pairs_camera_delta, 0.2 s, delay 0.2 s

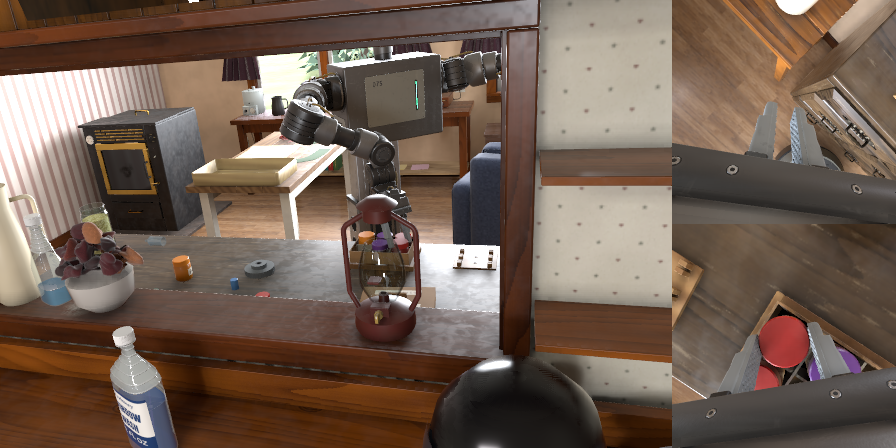R 185 50 1659, 27 96 0, -88 25 -40, 49. L 677 -141 1747, 20 98 -6, -96 19 -21, 16. Camera 753, -10 -92 -37

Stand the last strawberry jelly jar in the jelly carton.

R: position x=+0 y=+6 z=+2 rotation rx=-0.1 ry=+0.0 rz=-0.1 grip=-13 | L: position x=+0 y=+0 z=+0 rotation rx=+0.0 ry=-0.1 rz=+0.0
